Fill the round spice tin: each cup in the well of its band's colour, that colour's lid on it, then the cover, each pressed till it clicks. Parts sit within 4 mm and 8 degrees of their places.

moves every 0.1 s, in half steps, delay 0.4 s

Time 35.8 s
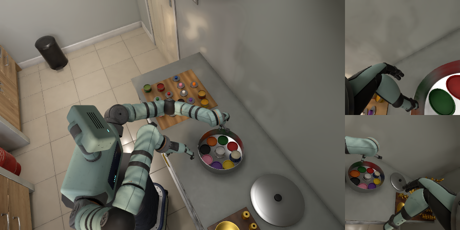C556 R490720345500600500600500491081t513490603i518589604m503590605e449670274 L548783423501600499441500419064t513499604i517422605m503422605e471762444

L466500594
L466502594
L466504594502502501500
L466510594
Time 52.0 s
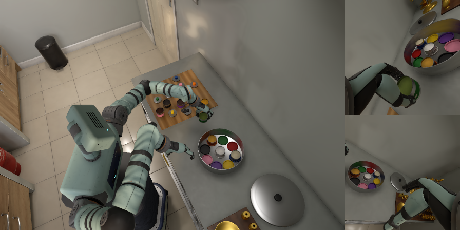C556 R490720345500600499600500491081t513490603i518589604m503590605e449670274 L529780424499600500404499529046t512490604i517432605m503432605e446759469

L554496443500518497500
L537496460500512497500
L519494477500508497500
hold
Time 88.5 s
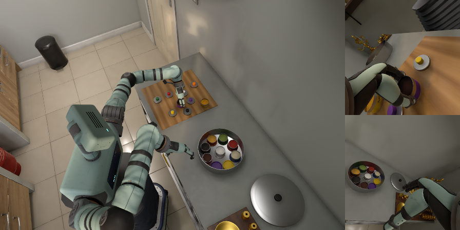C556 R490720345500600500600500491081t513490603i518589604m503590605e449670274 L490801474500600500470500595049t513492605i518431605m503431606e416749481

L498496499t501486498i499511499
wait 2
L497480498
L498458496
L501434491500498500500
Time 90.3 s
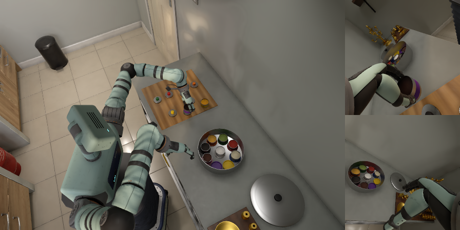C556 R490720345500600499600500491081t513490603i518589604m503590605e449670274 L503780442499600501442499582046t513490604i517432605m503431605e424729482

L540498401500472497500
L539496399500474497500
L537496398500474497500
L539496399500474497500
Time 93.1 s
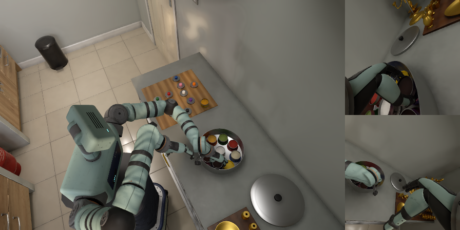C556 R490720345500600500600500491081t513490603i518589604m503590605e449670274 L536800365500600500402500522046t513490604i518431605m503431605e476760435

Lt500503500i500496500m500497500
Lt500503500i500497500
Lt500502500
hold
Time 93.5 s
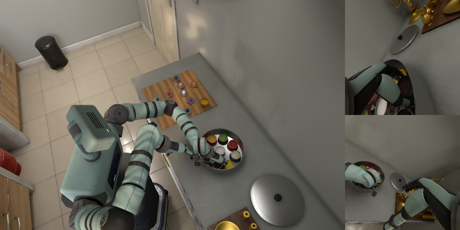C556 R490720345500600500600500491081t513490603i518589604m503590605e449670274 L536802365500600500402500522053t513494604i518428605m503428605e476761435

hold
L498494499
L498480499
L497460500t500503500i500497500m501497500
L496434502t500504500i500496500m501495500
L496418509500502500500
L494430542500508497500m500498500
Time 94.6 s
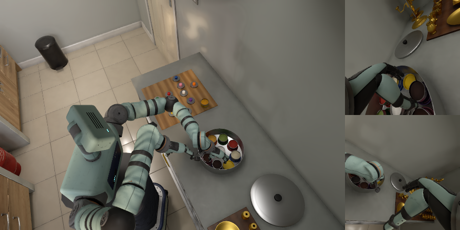C556 R490720345500600500600500491081t513490603i518589604m503590605e449670274 L536786370501600500403501524064t513499605i518423605m504422605e476753441

L490498602498518496500
L491498600496518495500
L491498600498520493500
L491498600499520494500
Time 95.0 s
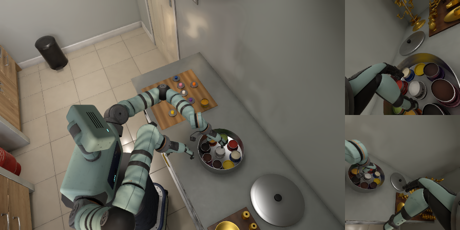C556 R490720345500600499600500491081t513490603i518589604m503590605e449670274 L534783392505600498408506538064t513499605i518422605m504422605e464749459

L492498603498518496500
L492498603496518495500e450490528
L491500600496520495500e459502519
L491502600498520496500e469510512
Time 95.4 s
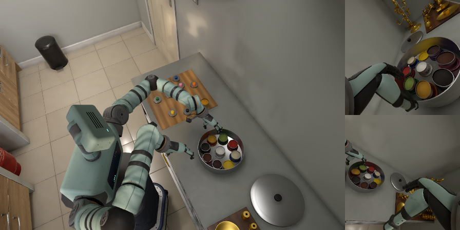C556 R490720345500600500600500491081t513490603i518589604m503590605e449670274 L532783418509599494415511552064t513499605i518422605m504422605e449744472

L491506600499518494500
L491510600496518495500
L490514599496520495500
L490518595498518496500
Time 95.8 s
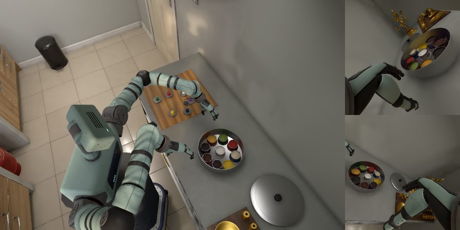C556 R490720345500600500600500491081t513490603i518589604m503590605e449670274 L531784438512599490423516562064t513499605i518422605m504422605e439743477

L492520589500516497500
L495516568500514497500
L495510544498510499500
L496502519500506500500
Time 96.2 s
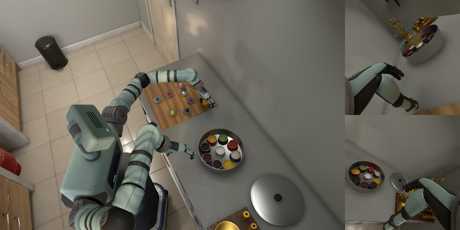C556 R490720345500600500600500491081t513490603i518589604m503590605e449670274 L529788463514598484434521572064t513499605i518422605m504422605e437748476

L496498502
hold
hold
L497516498
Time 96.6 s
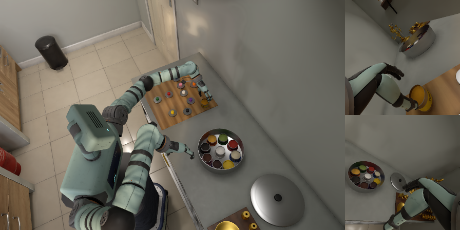C556 R490720345500600499600500491081t513490603i518589604m503590605e449670274 L528790472514597481439523576064t513499605i518422605m504422605e442751474

L498536496t500497500i500503500m500503500
L500544497i500502500m500501500
L498542499t500492500i500505500m500503499
L497530498t500496500m500504500
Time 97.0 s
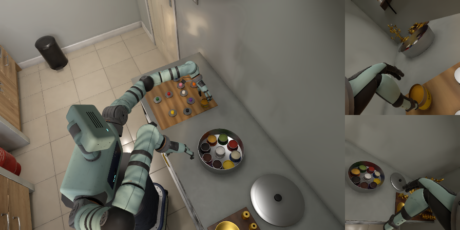C556 R490720345500600499600500491081t513490603i518589604m503590605e449670274 L528793472514597482439523576064t513499605i518423605m504422605e442752473

L497514498t500492500i500509500m500509500
Lt500489500i500512500m500512500
L497498498t500497500i500504500m500505500
Lt500495500i500501500m500498500
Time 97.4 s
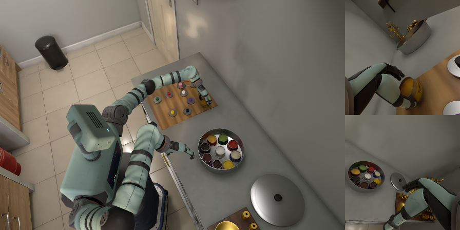C556 R490720345500600499600500491081t513490603i518589604m503590605e449670274 L528802472514597482439523576054t513493605i518428605m504427605e444757471

Lt501489499i500504499m500499499
Lt501486498i500507499m500502499
hold
Lt501486498i499511499m500506499
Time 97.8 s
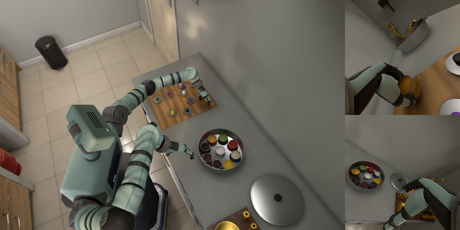C556 R490720345500600500600500491081t513490603i518589604m503590605e449670274 L528802472514597482439523576049t513492605i518431606m504430606e444757471

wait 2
L497478498
L498456496
L507430490500496500500
L519412481500492500500
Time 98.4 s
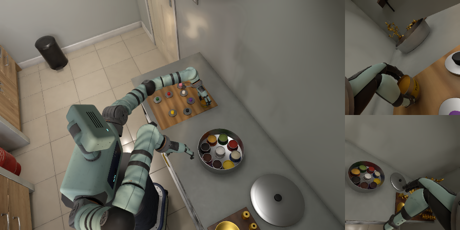C556 R490720345500600499600500491081t513490603i518589604m503590605e449670274 L528803472514597482439523576047t513490604i518430605m503430605e444757471

L535420462500484500500e514464505
L553440444500476500500e520472497
L564462433500470500500
L568478423500468497500
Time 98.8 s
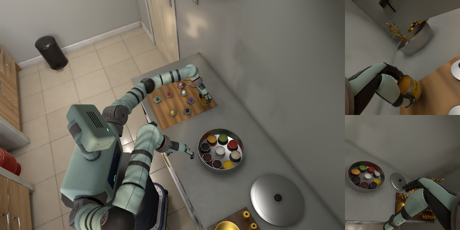C556 R490720345500600499600500491081t513490603i518589604m503590605e449670274 L530792471514597483437522575047t513490604i518431605m503430605e443751473

L566490417500466497500
L559494412500464497500
L552496409501462498500
L544498409501462498500
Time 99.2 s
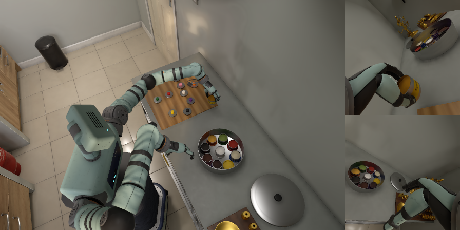C556 R490720345500600499600500491081t513490603i518589604m503590605e449670274 L543781459516598486424521561047t513490604i518431605m503430605e448747472

L537498406500464497500
L529496402498464499500
L520496401500464500500
L513496401501464498500
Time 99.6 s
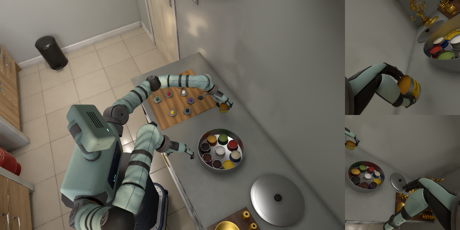C556 R490720345500600499600500491081t513490603i518589604m503590605e449670274 L557781438520598493409521535047t513490604i518431605m503430605e456745467

L506496400500464497500
L500496398498464499500
L491496397500464500500
L482496395501462498500
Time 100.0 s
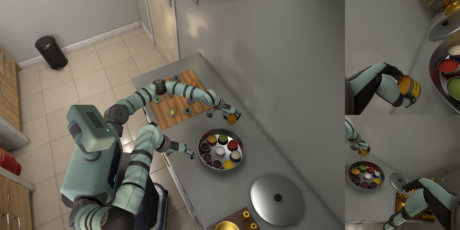C556 R490720345500600499600500491081t513490603i518589604m503590605e449670274 L563781417521598498403522509047t513490604i518431605m503430605e467747457

L475496395501464498500
L468496398500466500500
L463498401500466500500
L463498408500468500500
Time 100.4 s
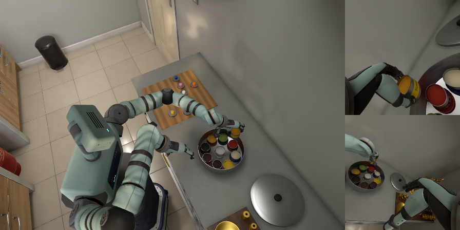C556 R490720345500600499600500491081t513490603i518589604m503590605e449670274 L563781397522598504404522485047t513490604i518431605m503430605e477753440

L467496429500476500500t500486499m501505500e511510421
L473496453500486500500e506504448
L485498477500492500500
hold
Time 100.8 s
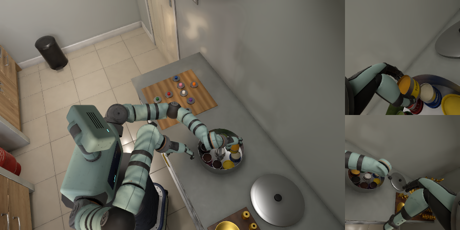C556 R490720345500600499600500491081t513490603i518589604m503590605e449670274 L556781375521597509411522460047t513490604i518431605m503430605e482758418

hold
L496496502
hold
L497498500
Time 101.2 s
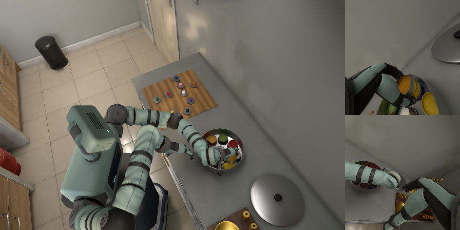C556 R490720345500600500600500491081t513490603i518589604m503590605e449670274 L552782366519597511416522451047t512491605i518431605m504431605e483759411

L497512500
L496528502
L496548502
L496562502
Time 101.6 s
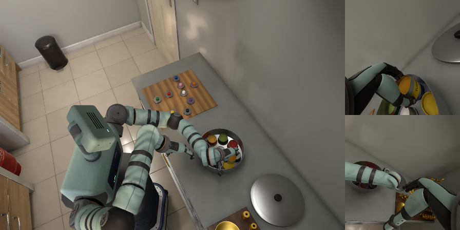C556 R490720345500600500600500491081t513490603i518589604m503590605e449670274 L552782366519597511416522451047t512491605i518431605m504431605e483759411

L497556500
L497544500e496508499
L497532500
L497520500t501489499i500507500m500503500
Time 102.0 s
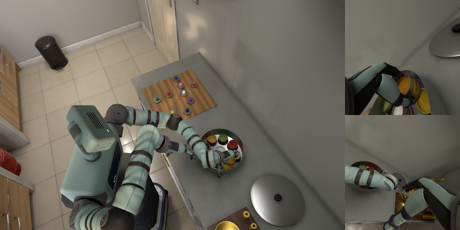C556 R490720345500600500600500491081t513490603i518589604m503590605e449670274 L552794367519597511416522451047t512491605i518431605m504431605e481763412

L496514499t500496500i500502500m500501500
L497510500t500501500i500499500m500499500
Lt500501500i500499500m500499500
L499502502t500501500i500498500m500497500
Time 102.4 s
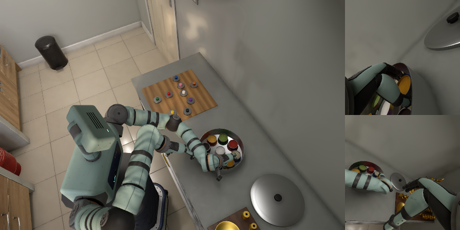C556 R490720345500600500600500491081t513490603i518589604m503590605e449670274 L552801367519597511416522451047t512491605i518431605m504431605e480765412

Lt500502500i500497500m500497500
Lt500503500i500497500m500495500
Lt500503500m500495500
Lm500494500
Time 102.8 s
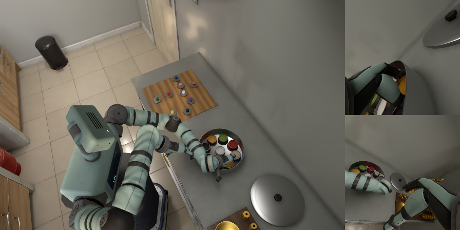C556 R490720345500600500600500491081t513490603i518589604m503590605e449670274 L552803367520597511416523451051t512493605i518429605m504430605e480766412

Lt500501500
Lm500494500
hold
L499494502m500494501
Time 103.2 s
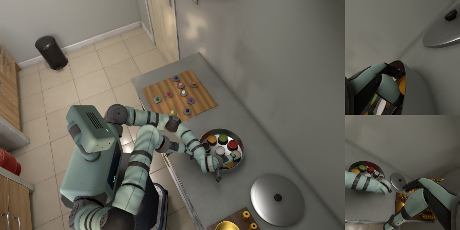C556 R490720345500600500600500491081t513490603i518589604m503590605e449670274 L552803366520597511416523451055t512496605i518427605m504428605e480766412

L500476503
L500454503t500497500i500504500m500503500
L498426503t500491500i500509500m500511500e512474504
L489412515t500489500i500507500m500511500
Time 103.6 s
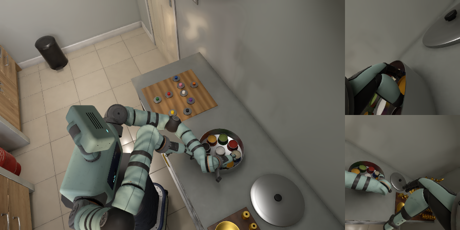C556 R490720345500600500600500491081t513490603i518589604m503590605e449670274 L552803366520597511416523451057t513496605i518427605m504426605e480766412

L477430548499496502500i500505500m500505500
L467458580499490504500t500497500i500504500m500505500
L461480598498488506500t500501500i500501500m500501500e477516572
L460492602496488505500t500497499i500503499m500503499e471516580
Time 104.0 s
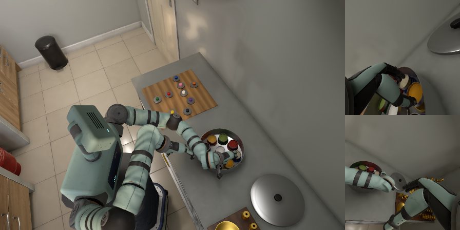C556 R490720345500600500600500491081t513490603i518589604m503590605e449670274 L551789368519597511416522451044t513489605i518433605m504432606e481762414

L460498602498488506500t500500499i500501500e465514578
L460498602498490506500t500495499i500504499m500503499
L459498601498490506500t500500501i499500500m499500500
L459500601498488506500i500499500
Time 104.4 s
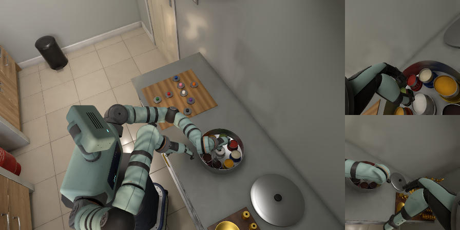C556 R490720345500600500600500491081t513490603i518589604m503590605e449670274 L543783388516598510419519445037t513486605i518436605m504436605e476765430

L459500601496488505500
L459498601496488505500
L460498602498488506500t500500499
L460498599498488506500
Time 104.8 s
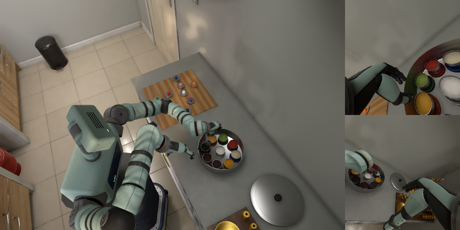C556 R490720345500600500600500491081t513490603i518589604m503590605e449670274 L535783411511599509423514438034t513484605i518438605m503437605e466767447

L460498599496488505500
L461500598496490505500
L460504599496490505500
L460510599496488505500
